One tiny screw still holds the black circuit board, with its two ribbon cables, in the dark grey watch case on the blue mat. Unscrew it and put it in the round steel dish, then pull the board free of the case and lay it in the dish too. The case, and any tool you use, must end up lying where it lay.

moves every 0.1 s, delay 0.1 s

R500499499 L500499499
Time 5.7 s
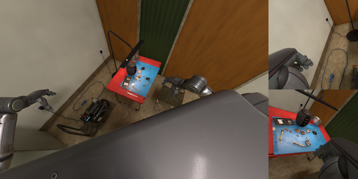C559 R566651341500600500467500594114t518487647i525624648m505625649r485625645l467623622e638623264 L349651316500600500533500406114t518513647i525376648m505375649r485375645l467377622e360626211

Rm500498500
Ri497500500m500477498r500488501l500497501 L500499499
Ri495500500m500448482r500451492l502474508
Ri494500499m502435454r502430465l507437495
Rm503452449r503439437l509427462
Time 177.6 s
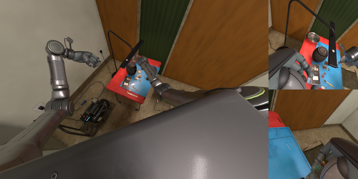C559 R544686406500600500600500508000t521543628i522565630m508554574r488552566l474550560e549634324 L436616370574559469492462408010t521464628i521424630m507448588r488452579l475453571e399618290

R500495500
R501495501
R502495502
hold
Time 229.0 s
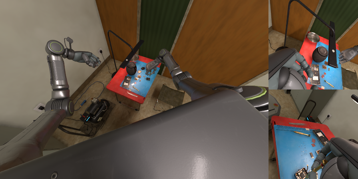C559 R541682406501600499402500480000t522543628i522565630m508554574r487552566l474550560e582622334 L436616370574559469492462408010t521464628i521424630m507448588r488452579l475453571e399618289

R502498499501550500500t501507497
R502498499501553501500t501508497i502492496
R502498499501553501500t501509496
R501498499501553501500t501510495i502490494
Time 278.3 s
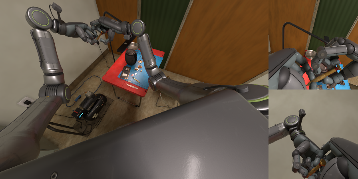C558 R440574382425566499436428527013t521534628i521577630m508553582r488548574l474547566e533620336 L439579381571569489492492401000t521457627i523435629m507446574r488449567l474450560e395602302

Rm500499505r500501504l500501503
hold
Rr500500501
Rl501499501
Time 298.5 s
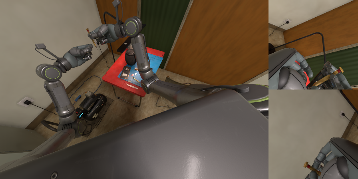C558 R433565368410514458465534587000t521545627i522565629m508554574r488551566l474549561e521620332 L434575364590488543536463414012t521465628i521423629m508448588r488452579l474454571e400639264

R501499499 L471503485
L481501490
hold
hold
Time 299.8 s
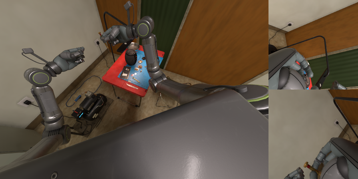C558 R454570368413532464470523593000t521545627i522565629m508554574r488551566l474549561e543623336 L426576360590488542536463414012t521465628i521423629m508448588r488452579l474454571e389638257

R570523498516499485500
R569525499516498484500
R567528500516497483500
R564531501516496482500
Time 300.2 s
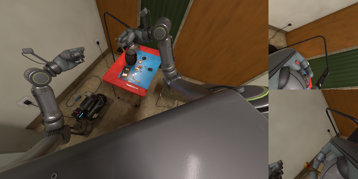C558 R475579368419551470472512595000t521545627i522565629m508554574r488551566l474549561e569621337 L426576360590488542536463414012t521465628i521423629m508448588r488452579l474454571e389638258

R562534502515496481500
R558539504515495481500
R555542506515495480500
R550546508515494479500
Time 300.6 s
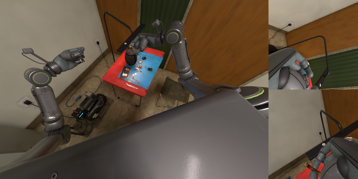C558 R495590370433570477470501595000t521545627i522565629m508554574r488551566l474549561e590619332 L426576360590488542536463414012t521465628i521423629m508448588r488452579l474454571e389638258

R546549510514494479500
R540552512513493478500
R536554514512492478500
R531556515512491478500
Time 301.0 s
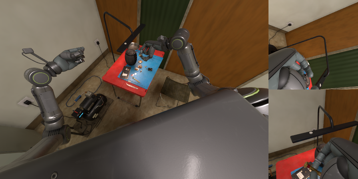C558 R509606374451586485463495593000t521545627i522565629m508554574r488551566l474549561e599622324 L426576360590488542536463414012t521465628i521423629m508448588r488452579l474454571e389638258

R527558516511491478500
R523559517511491477500
R520559518510490477500
R517560517509490477500
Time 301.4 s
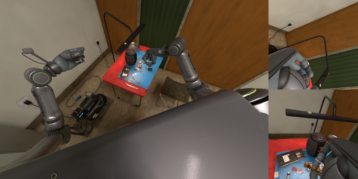C558 R518623378471595491454494588000t521545627i522565629m508554574r488551566l474549561e597627318 L426576360590488542536463414012t521465628i521423629m508448588r488452579l474454571e389638258

R515561517508490478500
R511561513506492482500
R508560509505494487500t501505499i501493497
R504553505
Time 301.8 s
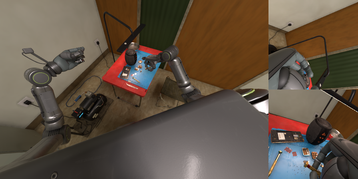C558 R524642384494600497444499583000t521545627i522565629m508554574r488551566l474549561e589635312 L426576360590488542536463414012t521465628i521423629m508448588r488452579l474454571e389638258

R502543501
R500527500t501507497
R500514499
hold
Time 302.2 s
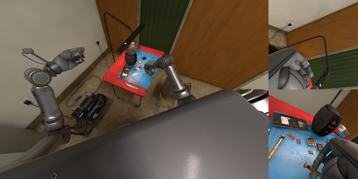C558 R526657385500600499441500581000t521544628i522564629m508554574r488551566l474549561e584642303 L426576360590488542536463414012t521465628i521423629m508448588r488452579l474454571e389638258

hold
hold
hold
R500500499
R500502499
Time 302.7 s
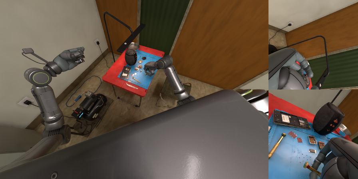C558 R526658386500600500441500581000t520544628i522564629m508554574r488551566l474549561e583642303 L426576360590488542536463414012t521465628i521423629m508448588r488452579l474454571e389638258

R500504500
R500506500
R500507500
R500507499
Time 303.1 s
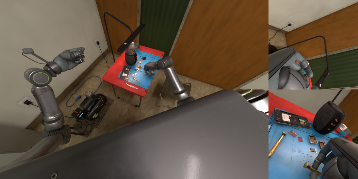C558 R526660386500600500441500581000t520544628i522564629m508554574r488551566l474549561e583642302 L426576360590488542536463414012t521465628i521423629m508448588r488452579l474454571e389638258

R500506499
R500506499
R500505499
R500504499
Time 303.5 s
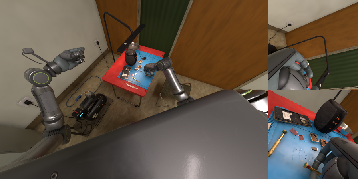C558 R526662386500600500441500581000t520544628i522564629m508554574r488551566l474549561e583643301 L426576360590488542536463414012t521465628i521423629m508448588r488452579l474454571e389638258

R500503500
hold
R500501500
hold
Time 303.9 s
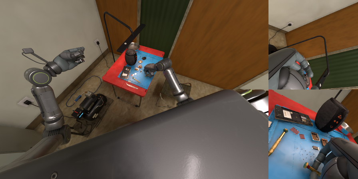C558 R526663386500600500441500581000t520544628i522564629m508554574r488551566l474549561e582643300 L426576360590488542536463414012t521465628i521423629m508448588r488452579l474454571e389638258

R500501499
hold
R500501499
R500501500
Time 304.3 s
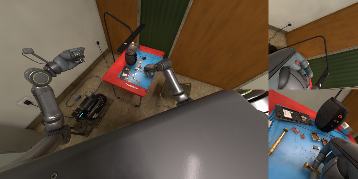C558 R526664386500600500441500581000t520544628i522564629m508554574r488551566l474549561e582644300 L426576360590488542536463414012t521465628i521423629m508448588r488452579l474454571e389638258

hold
hold
R500499499
hold
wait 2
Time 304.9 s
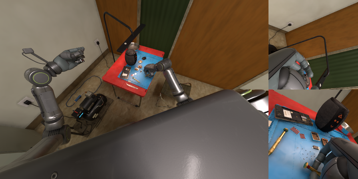C558 R526664386500600500441500581000t520544628i522564629m508554574r488551566l474549561e582644300 L426576361590488542536463414012t521465628i521423629m508448588r488452579l474454571e389638258

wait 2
Rt501504499i500497499
R500499500t500500499i500499500
Rt500499500i500501500
hold
Rt500499500i500502500
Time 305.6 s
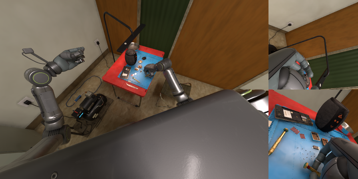C558 R526664386500600500441500581000t520543628i522565629m508554574r488551566l474549561e582644300 L426576361590488542536463414012t521465628i521423629m508448588r488452579l474454571e389638258

hold
Rt500495500i499506500m500500501r500500501
Rt500492501i498510500m500499506r500499502l500499502
Rt500492500i498511500m500497509r500497507l501498506
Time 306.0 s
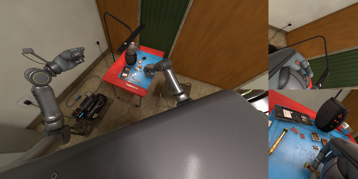C558 R526664386500600500441500581003t520540628i522568629m508553575r488551567l474549561e582644300 L426576361590488542536463414012t521465628i521423629m508448588r488452579l474454571e389638258

Rt501495500i499508500m500498509r500498505l500498505
Ri500501501m499500507r500498508l501497504
Rt501501500i500501501m499501506r500499507l501499506
Rt500503499i500498500m500501503r500499505l501500504
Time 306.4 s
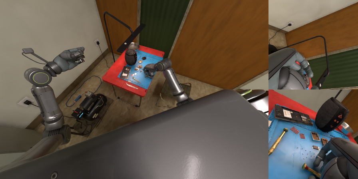C558 R526664386500600500441500581012t521534628i521577629m508551585r488548574l474546567e582644300 L426576360590488542536463414012t521465628i521423629m508448588r488452579l474454571e389638258

R500499499t500506498i501495498m500500498r500501499l501501500
Rt500507497i501493497m500500496r500500496l501501497
Rt500506498i501494498m500500496
Rt500504499i500496499m500500496r500500497l501501497
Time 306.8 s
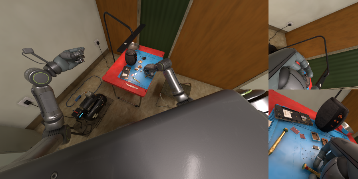C558 R526664386500600500441500581004t521540626i522572627m507552584r488548575l475547568e582644300 L426576360590488542536463414012t521465628i521423629m508448588r488452579l474454571e389638258

Rt499495503i499503503m500500505r500500504l500499504
Rt499495503r500501504l500499504
hold
Rr500500501
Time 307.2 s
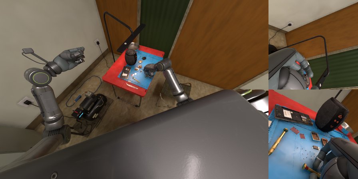C558 R526664386500600500441500581006t520538628i521573629m508551588r489548578l475546570e582644300 L426576360590488542536463414012t521465628i521423629m508448588r488452579l474454571e389638258

R500497500i500501500
R500491500i500501500
R500484500i500501500
R500478499
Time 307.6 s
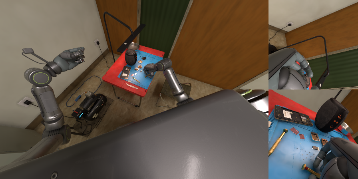C558 R526663386500600500441500581008t520537628i521574630m507552589r489548578l475546571e582643300 L426576360590488542536463414012t521465628i521423629m508448588r488452579l474454571e389638258

R500476499
R499477499
R500481499
R500487500
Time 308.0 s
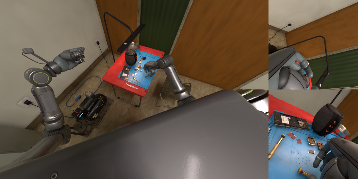C558 R525655386500600500441500581008t520537628i521575630m507552589r489548578l475546571e584641304 L426576360590488542536463414012t521465628i521423629m508448588r488452579l474454571e389638258

hold
hold
hold
R500497501
R502486510t500496500i499504500
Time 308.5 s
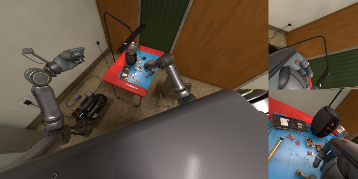C558 R526654386500600500441500581008t520537628i521575630m507552589r489548578l475546571e584640305 L426576360590488542536463414012t521465628i521423629m508448588r488452579l474454571e389638258

R503475522t500492501i499507500
R504469539501500501500t500490501i499510500
R503470553502501503500t499489501i499511500
R502476563503502505500t498489505i498511505
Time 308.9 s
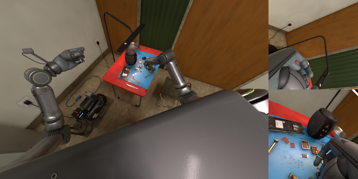C558 R526647393500600500441500581021t520529629i520583630m507552589r489548578l475546571e586634316 L426576360590488542536463414012t521465628i521423629m508448588r488452579l474454571e389638258

R501481569504503507500t497489510i498511511
R499487572505504507500t497489515i499509515
R496492573506504508500t499494511i500504510
R492497573506505507500t500497506i500503505
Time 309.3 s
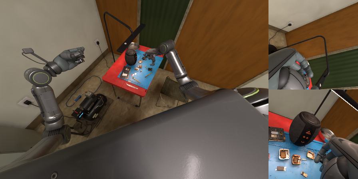C558 R526642411494600503443494582040t517516639i518596641m507552589r489548578l475546571e586627325 L426576360590488543536463414012t521465628i521423629m508448588r488452579l474454571e389638258

R489502571507506507500
R486507567507506507500
R484511561507506506500t501499500
R484513550507506505500
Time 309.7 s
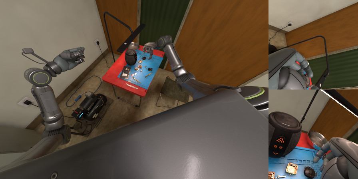C558 R523643436486599509449485585044t517514645i518599646m507552589r489548578l475546571e576618338 L426576360590488543536463414012t521465628i521423629m508448588r488452579l474454571e389638257

R486512539506505504500t499499500
R490508524505504502500t500499500
hold
hold
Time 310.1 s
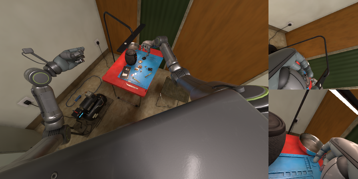C558 R519646448482597514454479586045t517513645i518599646m507552589r489548578l475546571e570616341 L426576360590488543536463414012t521465628i521423629m508448588r488452579l474454571e389638257

hold
hold
hold
hold
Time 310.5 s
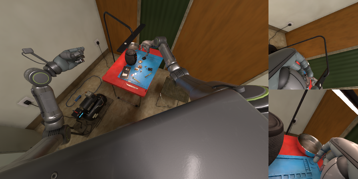C558 R518647449482597516455478586045t518512645i518599646m507552589r489548578l475546571e569616341 L426576360590488542536463414012t521465628i521423629m508448588r488452579l474454571e389638257

hold
hold
R499499499
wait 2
R494502505
R489505510
R484508515
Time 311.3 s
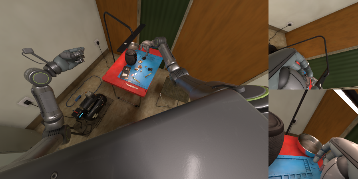C558 R517648450482597516455478586045t518512645i518599646m507552589r489548578l475546571e568616342 L426576360590488542536463414012t521465628i521423629m508448588r488452579l474454571e389638257

R482510517
R483509516
R486507513
hold
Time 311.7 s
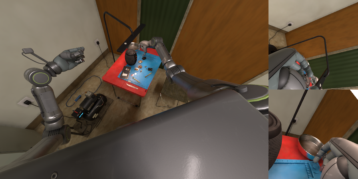C558 R512651455482597515455478586045t518512645i518599646m507552589r489548578l475546571e561612346 L426576360590488542536463414012t521465628i521423629m508448588r488452579l474454571e389638257

R495501503
hold
hold
hold
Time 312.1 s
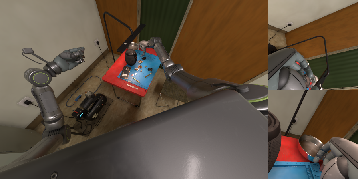C558 R511652456482597516455478586045t518512645i518599646m507552589r489548578l475546571e560611346 L426576360590488542536463414012t521465628i521423629m508448588r488452579l474454571e389638257

R500499500
R499498502
R499498504
R498498505
R497498505
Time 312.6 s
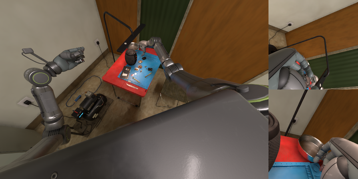C558 R511652457482597516455478586045t518512645i518599646m507552589r489548578l475546571e559610347 L426576360590488542536463414012t521465628i521423629m508448588r488452579l474454571e389638257

R496498505
R496498504
R497499503
R497499502
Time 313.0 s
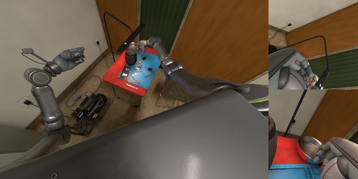C558 R510652459482597516455478586045t518512645i518599646m507552589r489548578l475546571e558609348 L426576360590488542536463414012t521465628i521423629m508448588r488452579l474454571e389638257

R497499502
R497498502
R497498502
R497498502
